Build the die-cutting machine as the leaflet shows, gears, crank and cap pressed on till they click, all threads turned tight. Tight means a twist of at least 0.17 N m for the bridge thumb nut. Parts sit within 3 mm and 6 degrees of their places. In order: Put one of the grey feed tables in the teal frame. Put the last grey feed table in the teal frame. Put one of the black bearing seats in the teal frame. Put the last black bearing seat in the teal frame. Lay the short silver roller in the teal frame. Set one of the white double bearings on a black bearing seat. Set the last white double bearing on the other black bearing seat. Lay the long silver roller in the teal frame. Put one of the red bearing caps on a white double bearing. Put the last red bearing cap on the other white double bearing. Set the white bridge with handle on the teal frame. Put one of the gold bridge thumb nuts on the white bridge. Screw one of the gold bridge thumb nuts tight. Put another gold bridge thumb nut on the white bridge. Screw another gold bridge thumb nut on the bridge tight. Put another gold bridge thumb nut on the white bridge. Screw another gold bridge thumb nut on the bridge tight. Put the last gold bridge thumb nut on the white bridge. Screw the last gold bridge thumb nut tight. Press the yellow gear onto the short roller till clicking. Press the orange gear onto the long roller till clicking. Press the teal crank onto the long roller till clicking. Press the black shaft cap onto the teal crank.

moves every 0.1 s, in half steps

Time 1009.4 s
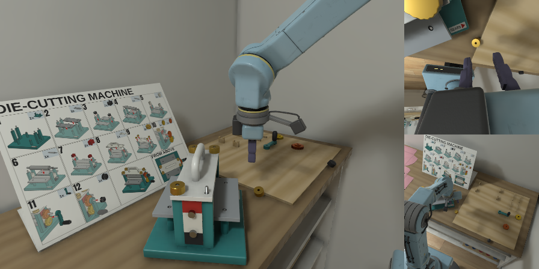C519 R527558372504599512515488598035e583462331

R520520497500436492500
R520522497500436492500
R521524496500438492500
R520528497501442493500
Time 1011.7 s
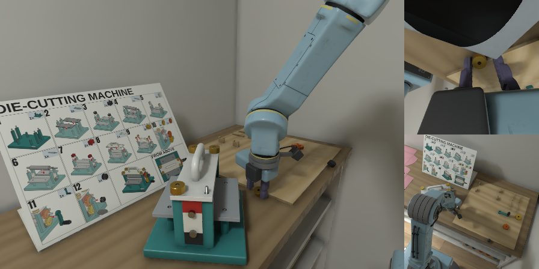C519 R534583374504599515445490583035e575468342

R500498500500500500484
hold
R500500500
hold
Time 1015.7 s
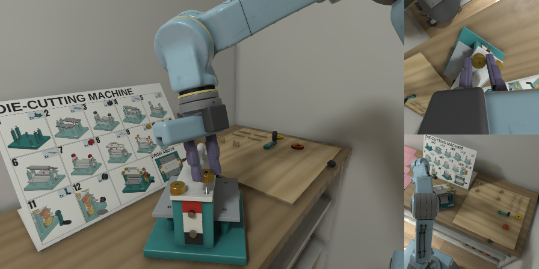C519 R502545332516596477418500442024e571470343

R501510501
R500508500
R500508500
R500506500
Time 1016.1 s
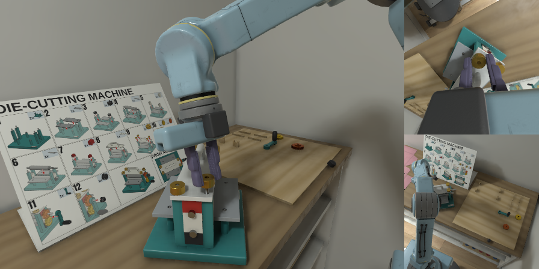C519 R502547332516596477419500442024e571470344

R500506500
R500506500
R500504500
R500504500
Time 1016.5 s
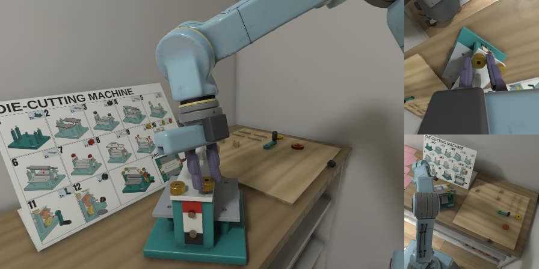C519 R502548332516596477419500442024e570470344

R500506500
R500506500
R500504500
R500504500
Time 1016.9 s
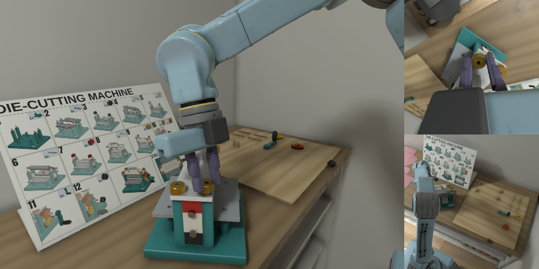C519 R502550332516596477419500442024e570471344

R500504500
R500504500
R500500500
hold
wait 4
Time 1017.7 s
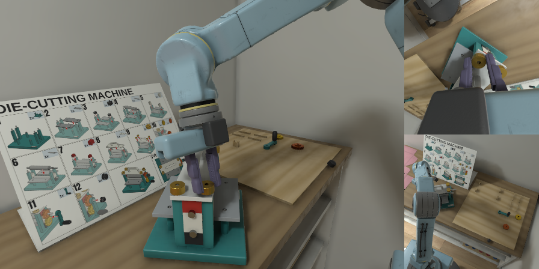C519 R502550332516596477419500442024e570471344

R500500500500500500510
R500500500500500500506
hold
R500500500
hold
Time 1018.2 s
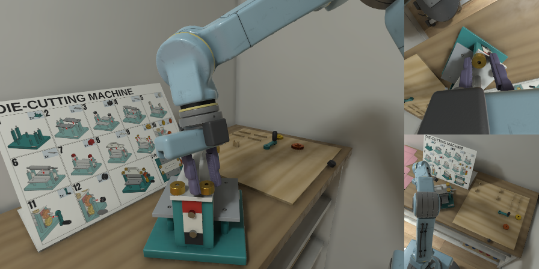C519 R502550332516596477419500442030e570471344

R501500501501500501500
R503500503504500504500
R503502503511500508500
R500502503517500511500
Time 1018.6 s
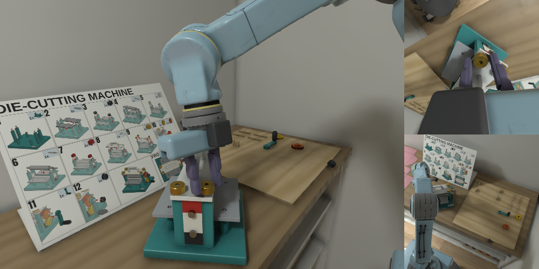C519 R503550332512598483419500442030e571469343

R499502501520500514500
R497502503519500515500
R499502501517500514500
R499502501514500511500
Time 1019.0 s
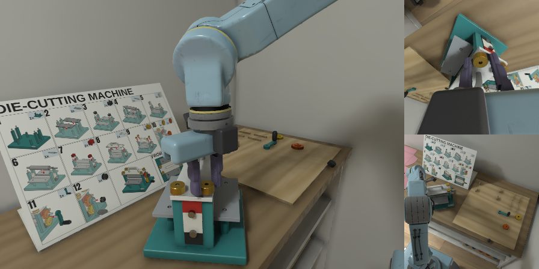C519 R502551333502600496418499442030e575466337

R497500500509500506500
R497500497504506501489
R499500496500530500500
R501500493500556500500
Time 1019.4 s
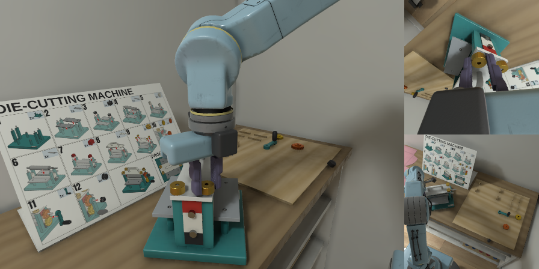C519 R502551332500600499410500456024e576465334

R500500492501580499500
R501500490499594499500
R499500490500602500493
R496500490501602499504
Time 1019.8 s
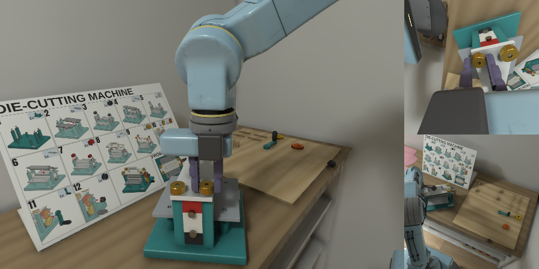C519 R502551330500600499403500526024e575464330

R494500492501600499500
R493500493501602499500
R491500494500602500500
R490500496500602500500
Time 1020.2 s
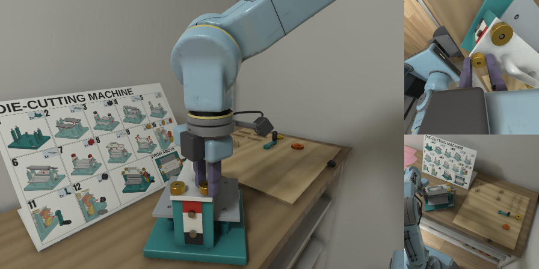C519 R501551328500600499449501586024e574464326

R489500497500602497500
R489500500500602497500
R489500503500600500500
R489500506500602500500
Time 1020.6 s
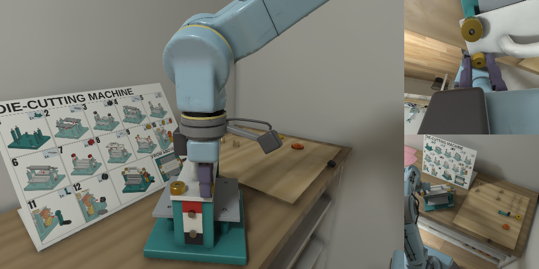C519 R499551328500600499515501599024e572464323

R490500507501602499500
R492500509501602499500
R493500510501606499500
R494500511501606499500
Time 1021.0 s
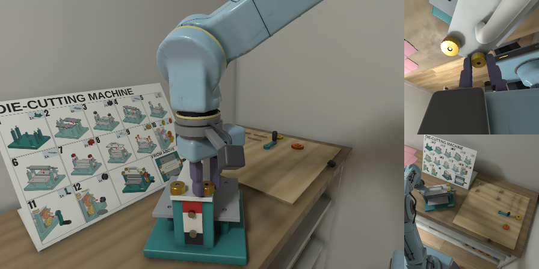C519 R497551329500600499586500551024e570465320

R496500513500606497500
R499500513500606497500
R502500513501608499500
R504500513501606499500
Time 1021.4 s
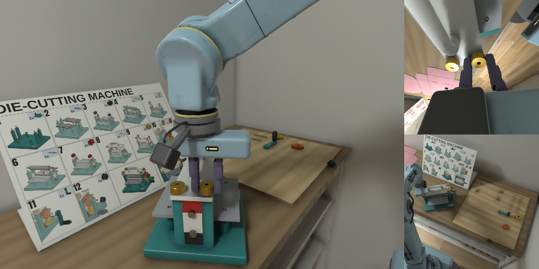C519 R496551331500600499596500472024e569465318

R507500513501606499500
R509500511500606497500
R510500510500606497500
R511500506501606499500
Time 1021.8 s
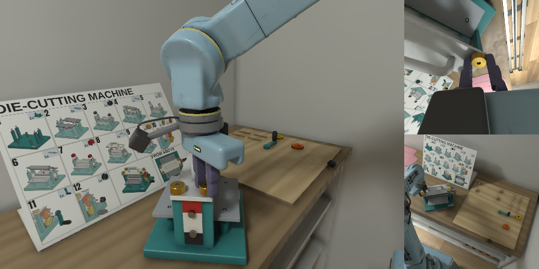C519 R498551333500600499546499411024e569465315

R511500506501600499500
R511500503499584499500
R507500501500550500510
R500500503500494500505
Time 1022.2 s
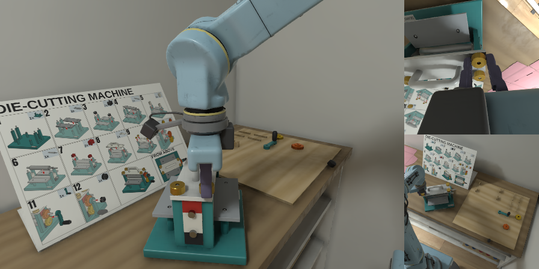C519 R499551334500600499499499400028e569464313

R494500503499444499500
R490500501500416500500
R490502499500402500500
R489500494500398500500
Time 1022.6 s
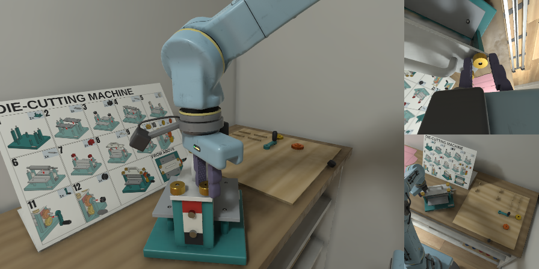C519 R497551334500600499560499420029e568465315

R489500492499396501500
R493500487499394501500
R496500487500394500500
R497500489500394500500
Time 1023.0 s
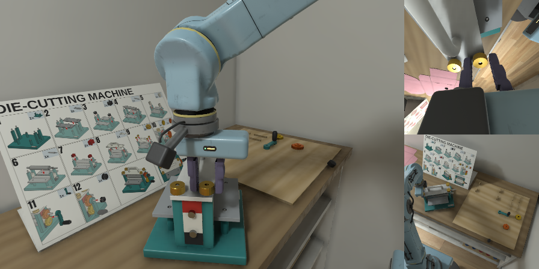C519 R496551331500600499599500488029e568465318

R500500489500394500500
R504500487499394501500
R506500486499394501500
R508500489500394500500
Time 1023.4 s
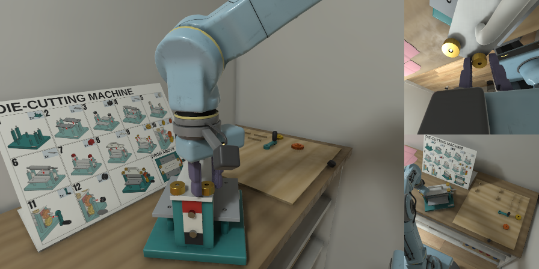C519 R497551329500600499577501564029e569465320

R508500491500394500500
R510500493499394501500
R513500496500396503500
R514500497500398503500
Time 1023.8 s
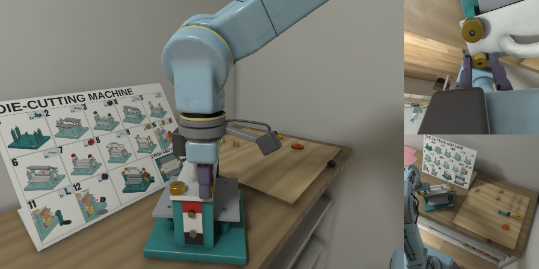C519 R499551327500600499507501600029e572464323

R513498501500398500500
R513500504500398500500
R511500506499400501500
R510500507499402501500
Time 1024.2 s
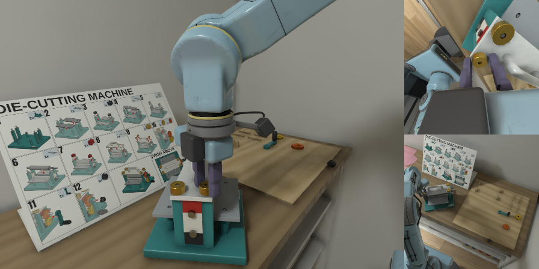C519 R502551328500600499435501576029e574464325

R509500508500402500500e510500521
R506500508501402501500
R504500513499404501500
R503500511499402501500
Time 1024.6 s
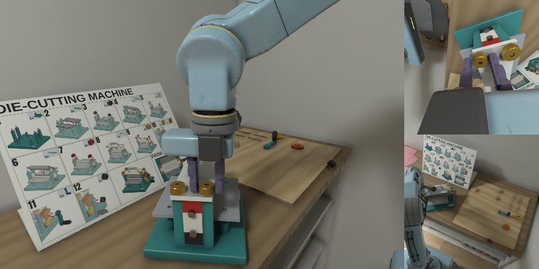C519 R503551330500600499401500512029e576464329

R499500513499400501500
R497500511500406500500
R494500509500420500500
R494500503499442501500
